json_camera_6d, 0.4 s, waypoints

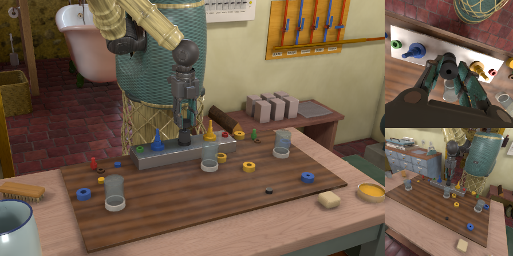R -26 -28 1440, -2 91 42, 91 -16 39, 35. Camera 731, 3 -91 -42
{"arm": {"position": [-0.026, -0.028, 1.440], "rotation": [-0.416, -0.388, 0.822, 0.909, -0.156, 0.386], "gripper": 0.035}}

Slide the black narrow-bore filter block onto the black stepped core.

{"arm": {"position": [-0.026, -0.019, 1.445], "rotation": [-0.416, -0.388, 0.823, 0.909, -0.156, 0.386], "gripper": 0.029}}
